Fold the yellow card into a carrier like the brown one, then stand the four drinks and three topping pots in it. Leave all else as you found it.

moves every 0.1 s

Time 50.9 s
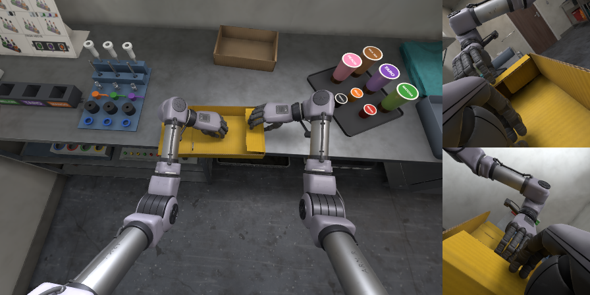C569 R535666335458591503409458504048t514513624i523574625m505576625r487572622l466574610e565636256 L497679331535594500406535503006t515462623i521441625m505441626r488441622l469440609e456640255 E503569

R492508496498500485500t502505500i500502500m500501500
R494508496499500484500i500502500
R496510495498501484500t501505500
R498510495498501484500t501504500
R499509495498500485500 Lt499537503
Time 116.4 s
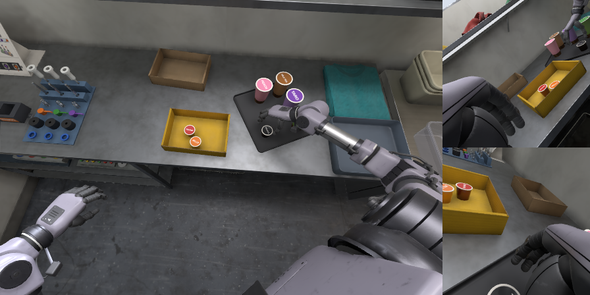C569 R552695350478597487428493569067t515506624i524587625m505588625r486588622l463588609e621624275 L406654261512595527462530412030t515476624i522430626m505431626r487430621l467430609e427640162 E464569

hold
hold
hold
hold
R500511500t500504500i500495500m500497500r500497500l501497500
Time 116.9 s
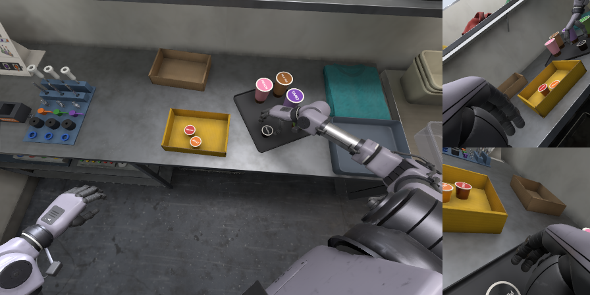C569 R553695350478597487428493569067t515506624i524587625m505588625r486588622l463588609e622624275 L406654261512595527462530412030t515476624i522430626m505431626r487430621l467430609e428640162 E464569

R500522500t500506500i499494500m500495500r500496500l501495500
R499525499t500506500i499494500m500495500r500496500
R499519499t500505500i499495500m500495500r500495500l501496500
R500513500t500504500i500495500m500495500r500495500l501495500
R500508500t500504500i500495500m500495500r500495500
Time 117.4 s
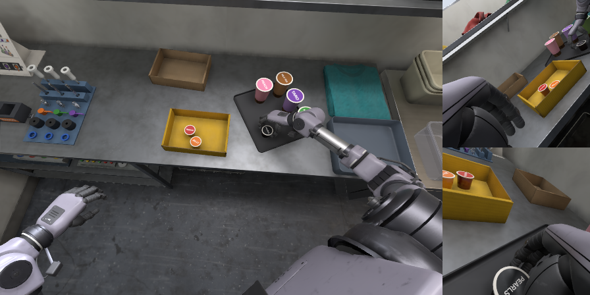C569 R552705350478597487428493569052t515513624i523579625m505581625r486582622l465581610e615631272 L406654261512595527462530412030t515476624i522430626m505431626r487430621l467430609e428640162 E464569

Rt500504500i500495500m500495500r500495500l501496500
Rt500504500i500496500m500495500r500495500l501496500
Rt500504500i500496500m500495500r500494500l501496500
Rt500504500i500496500m500495500r501494500l501496500
Rt500499500i500501500m500495500r501494500l501496500
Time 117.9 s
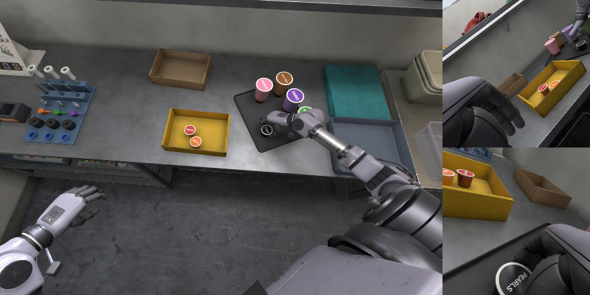C569 R552705350478597487428493569042t515517624i523574625m505573625r487573622l466574609e615632272 L406654261512595527462530412030t515476624i522430626m505431626r487430621l467430609e428640162 E464569

Rm500495500r501494500l501496500
Rt500505500i500498500m500500499l501495500
Rt500511499i500495500
Rt501515498i499493499m500500499
Rt501512498m500497499
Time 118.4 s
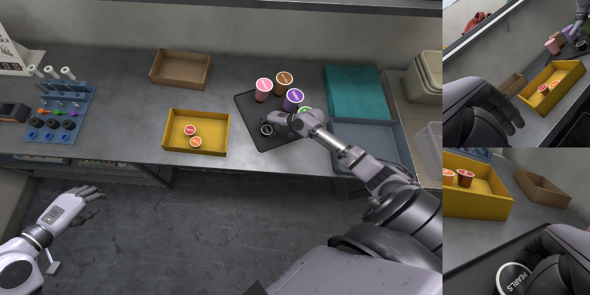C569 R552705350478597487428493569040t515519624i523574626m505574625r487567622l467568609e615632272 L406654261512595527462530412030t515476624i522430626m505431626r487430621l467430609e428640162 E464569

R499497500t501511498i499492498m500494499r500499500l500499500
R492480500500501500500
R482464500500503500500l500499500
R465464499500505500500
R451475498500507500500
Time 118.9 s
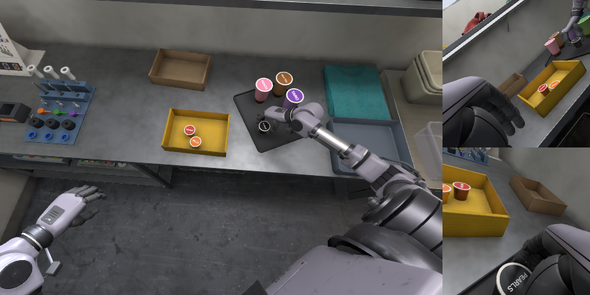C569 R548696350478597488430493571038t515519624i523572625m505572625r488566622l468568610e616631272 L406654261512595527462530412030t515476624i522430626m505431626r487430621l467430609e427640162 E464569

R443483497500507501500
R442484497500508500500
R444486498500508500500
R443488498500508500500
R443493498500507500500
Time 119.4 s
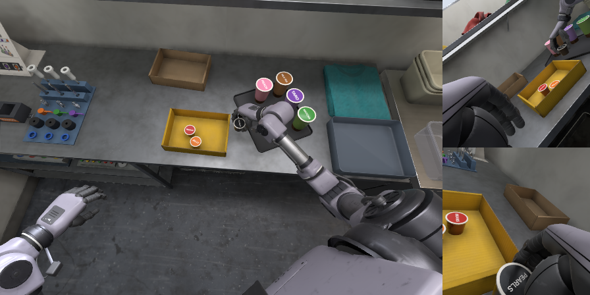C569 R516687348476597491442493581038t515519624i523572625m505572625r488566622l468567610e585650264 L406654261512595527462530412030t515476624i522430626m505431626r487430621l467430609e428640162 E464569

R443498498500508500500
R443507498500508500500
R445515497500508500500
R449525497501507500500
R457532498501506500500
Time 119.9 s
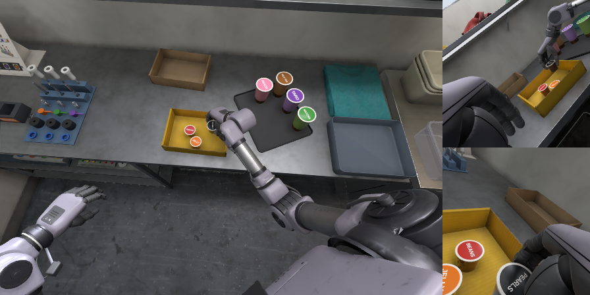C569 R487692347475597494453493588038t515519624i523572625m505572625r488566622l468567610e549653257 L406654261512595527462530412030t515476624i522430626m505431626r487430621l467430609e428640162 E464569

R474533499
R490529500
R500523500
R502516500
R501509500
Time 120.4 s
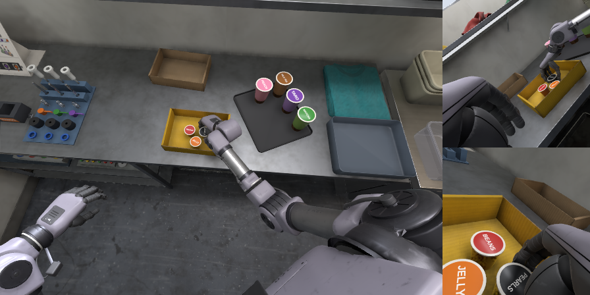C569 R480705346474597495456493589038t515519624i523572625m505572625r488566622l468567610e542652257 L406654261512595527462530412030t515476624i522430626m505431626r487430621l467430609e428640162 E464569

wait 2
R501500500t501509499i500495500m500497500
Rt500503500i500498500m500499500
R500499500t500499500i500500499m500500499
R500499500i500500499m500501500r500501500l500501500
R500498500t500499500i500501500m500501500r500502500l500502500
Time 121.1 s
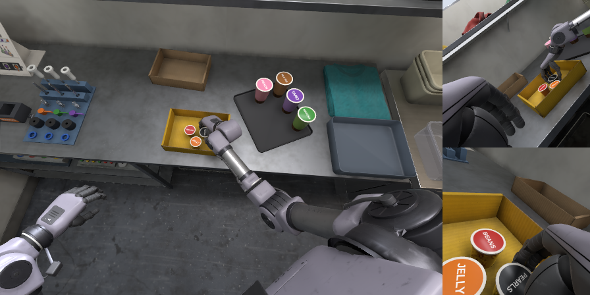C569 R480706347475597495456493589041t515517624i523573625m505573625r488566622l468567610e543652257 L406654261512595527462530412030t515476624i522430626m505431626r487430621l467430609e428640162 E464569

R500497500i500501500m500501500
R500492500t500498500i500503500m500503500r500504500l499504500
R500485500t500494500i501507500m500507500r499508500l498508500
R501470502t500490499i501510500m500510500r499514500l497513500
R505459504500500499500t500489500i501511501m500512500r499516500l497516500
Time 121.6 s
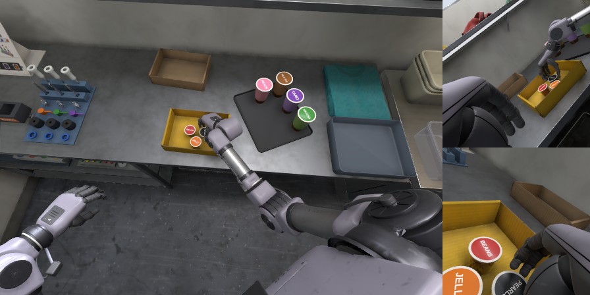C569 R480699347474597495456493589055t515511624i524581625m505580625r487576622l466577610e543652257 L406654261512595527462530412030t515476624i522430626m505431626r487430621l467430609e428640162 E464569

R518465514501500498500t500490500i501511500m500512500r499515500l497514499
R532480525501500497500t500491500i501511500m500511500r499514499l498511497
R540490531501500496500t500490500i501511500m500511500r499513499l498509497
R541490532502501496500t500489500i501509501m500511500r499511500l498509496
R540490531502501496500m500508500r499508500
